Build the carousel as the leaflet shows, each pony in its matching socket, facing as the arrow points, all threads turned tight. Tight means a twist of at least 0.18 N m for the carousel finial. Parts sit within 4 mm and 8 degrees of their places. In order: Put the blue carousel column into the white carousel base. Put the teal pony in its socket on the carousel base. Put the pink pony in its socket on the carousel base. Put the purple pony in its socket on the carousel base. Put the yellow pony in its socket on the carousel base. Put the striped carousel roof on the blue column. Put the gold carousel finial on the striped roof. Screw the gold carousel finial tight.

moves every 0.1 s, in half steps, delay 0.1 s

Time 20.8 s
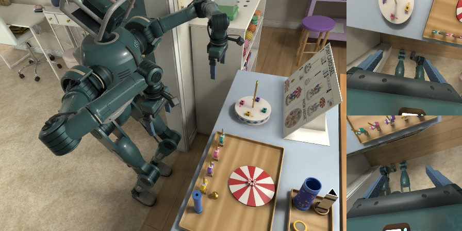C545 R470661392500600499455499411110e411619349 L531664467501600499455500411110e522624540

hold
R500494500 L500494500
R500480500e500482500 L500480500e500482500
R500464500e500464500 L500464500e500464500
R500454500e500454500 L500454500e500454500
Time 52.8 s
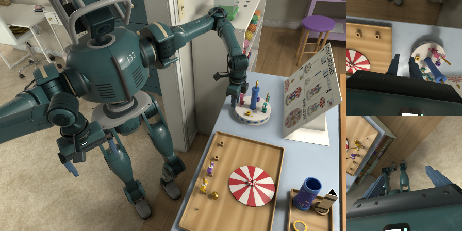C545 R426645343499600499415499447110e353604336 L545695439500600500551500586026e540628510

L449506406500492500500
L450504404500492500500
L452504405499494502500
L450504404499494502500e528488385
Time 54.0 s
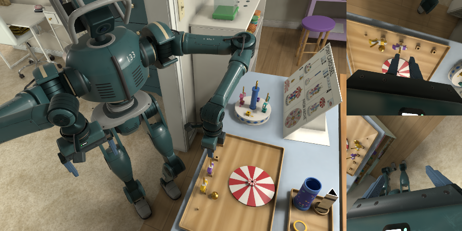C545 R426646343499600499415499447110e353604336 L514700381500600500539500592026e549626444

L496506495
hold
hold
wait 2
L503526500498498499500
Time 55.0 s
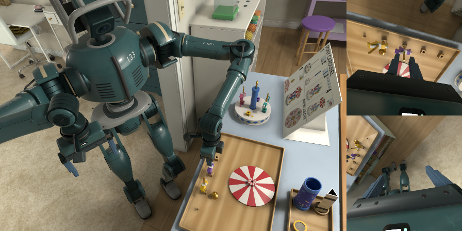C545 R426646343499600499415499447110e353604336 L514711380500600498539501592026e548630442

L500506500e498504496
hold
L500500500500500500474
hold
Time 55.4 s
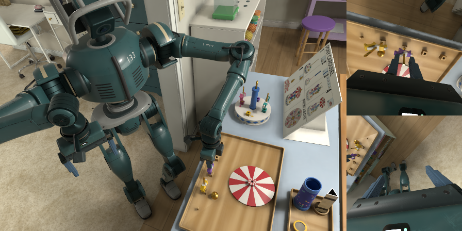C545 R426646343499600499415499447110e353604336 L514712380500600499539501592026e548631441

hold
hold
hold
hold
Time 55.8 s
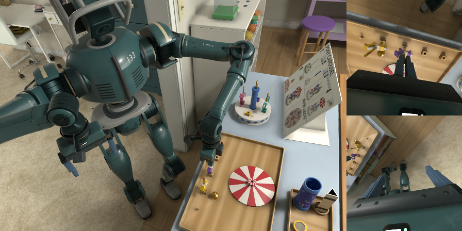C545 R426646343499600499415499447110e353604336 L514711380501600498539501592004e548631442

hold
hold
L500480500
L500456500
L503428502
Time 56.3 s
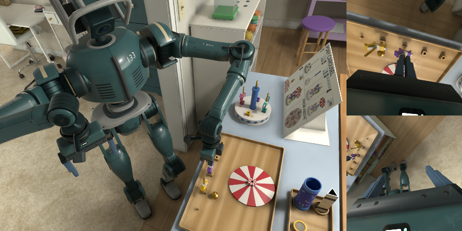C545 R426646343499600499415499447110e353604336 L514709380500600498539501592004e549629442

L506410509500504500500
L519404525500512500500
L530406540503522500500
L542422560503532500500
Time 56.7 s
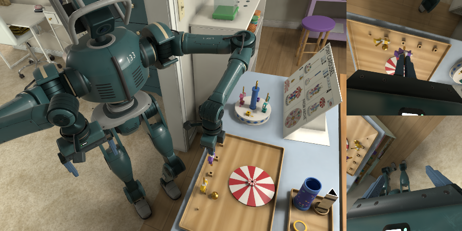C545 R426646343499600499415499447110e353604336 L518687385501600498547501588004e551620452

L553440576502538501500
L560456583502542501500
L563466589501546498500e498498612
L563470589501548498500
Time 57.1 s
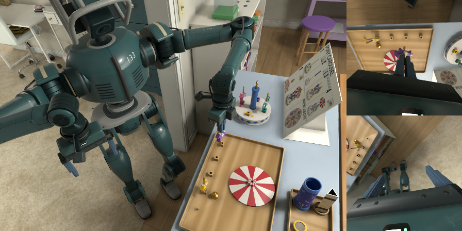C545 R426646343499600499415499447110e353604336 L528677400500600498569501573004e552619474

L563470589502546501500
L565472590502546501500
L565470590501546498500
L565470590501546498500
